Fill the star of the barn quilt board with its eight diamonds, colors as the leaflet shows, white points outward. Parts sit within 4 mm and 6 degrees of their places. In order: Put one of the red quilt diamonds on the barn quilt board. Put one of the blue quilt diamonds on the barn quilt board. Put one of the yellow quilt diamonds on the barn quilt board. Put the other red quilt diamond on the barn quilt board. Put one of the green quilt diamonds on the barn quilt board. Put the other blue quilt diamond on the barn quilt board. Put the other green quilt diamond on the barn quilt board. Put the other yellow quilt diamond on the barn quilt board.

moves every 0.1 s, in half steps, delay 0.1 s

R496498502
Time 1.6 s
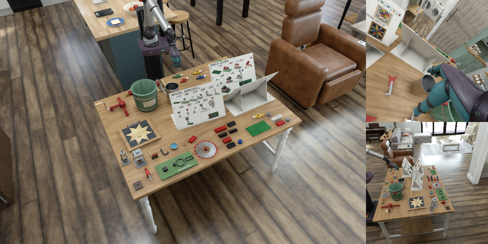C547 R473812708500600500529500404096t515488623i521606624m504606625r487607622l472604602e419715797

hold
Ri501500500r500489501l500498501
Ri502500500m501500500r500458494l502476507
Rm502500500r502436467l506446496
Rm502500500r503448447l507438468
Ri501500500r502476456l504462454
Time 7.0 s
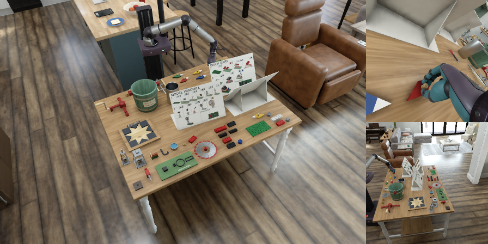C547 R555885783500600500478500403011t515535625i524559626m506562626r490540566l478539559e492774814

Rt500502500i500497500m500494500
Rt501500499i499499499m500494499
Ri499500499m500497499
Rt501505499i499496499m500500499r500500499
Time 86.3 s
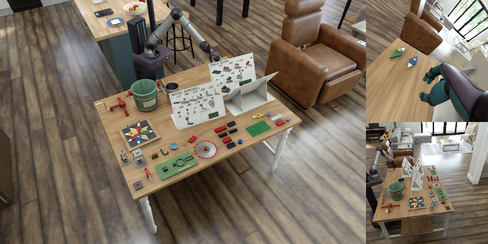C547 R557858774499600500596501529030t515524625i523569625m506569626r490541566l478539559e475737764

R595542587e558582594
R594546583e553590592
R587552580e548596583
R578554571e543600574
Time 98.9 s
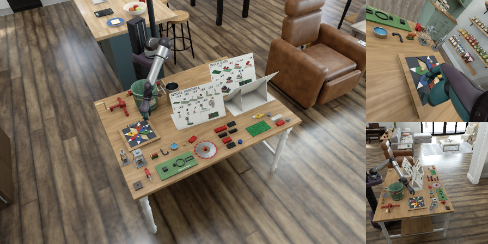C547 R414865610502600497467498406031t515524625i524569625m506570625r491541566l479539560e451758698

R582434603503450501500e439384579
R583438605502450499500e464408584
R581440606500452500500e479422587
R584444607500452500500
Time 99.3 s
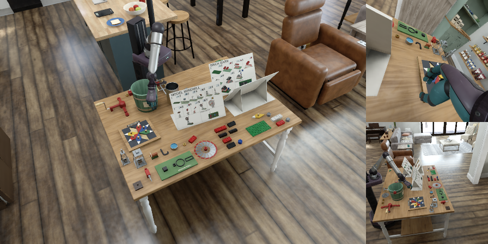C547 R428854627502600498494498400031t515524625i524569625m506569625r491541566l479539560e440737712

R584446607500452500500
R585450609502452499500
R583454610502452499500
R584460611502452499500
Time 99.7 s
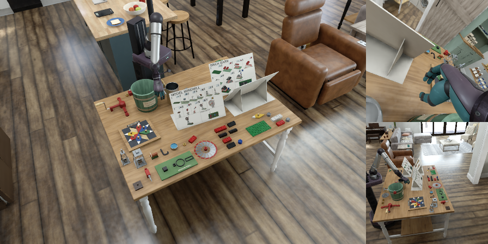C547 R442844644502600498521498402031t515524625i524569625m506569625r491541566l479539560e438725727

R586464610500452500500
R587472612500452500500
R588478614501452502500
R589484616503452501500
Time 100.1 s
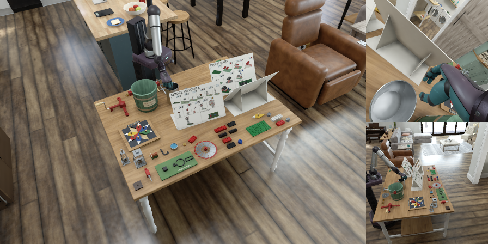C547 R457838663502600499547498412031t515524625i524569625m506569625r491541566l479539560e433718741

R588490614503454501500
R588496614502454499500
R586502615500454500500
R587506617500452500500
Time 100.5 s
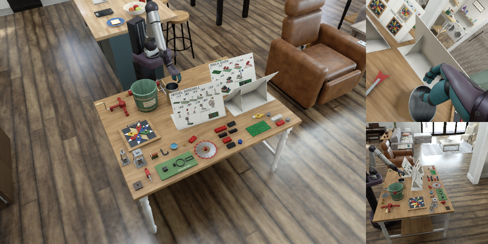C547 R472836682501600500569499428031t515524625i524569625m506569625r491541566l479539560e429716750

R587510617500454500500
R588512614500454500500
R586516615502454499500
R586518615502454499500
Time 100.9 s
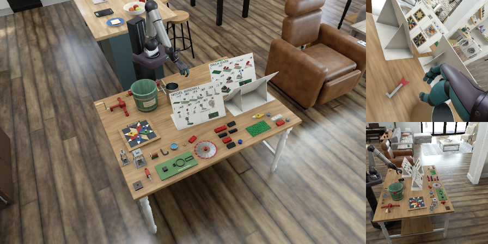C547 R485837699501600500584499446031t515524625i524569625m506569625r491541566l479539560e429715754

R586520615500454500500
R586522615500454500500
R585524613500454500500
R585524613500454500500
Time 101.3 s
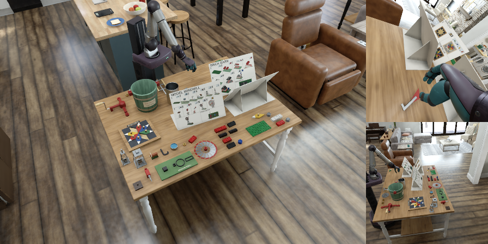C547 R500840718500600500596500471031t515524625i524569625m506569625r491541566l479539560e434716753

R585524613500454500500
R585526613502454499500
R583528614502454499500
R585528613501454497500
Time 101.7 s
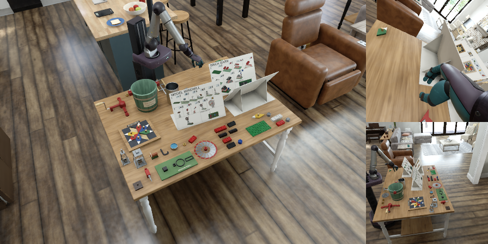C547 R516845740500600500600500501031t515524625i524569625m506569625r491541566l479539560e444719752

R582528612499456498500
R584530611499456498500
R582532612500454500500
R584534611502454499500
